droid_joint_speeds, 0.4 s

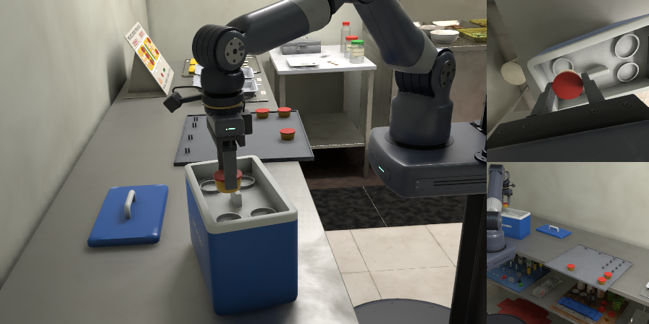R joints -38 55 44 0 81 28, 542 372 242, 0 -1 -100, 16 -99 1, 49. Torso joints 582. Base. Camera 541 1224 629, -3 -92 -39, -100 5 -4

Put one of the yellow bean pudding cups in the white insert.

[-0.04, 0.12, -0.11, -0.01, -0.02, -0.05, 0.57, 0.000, 0.000, 0.000, 0.000]
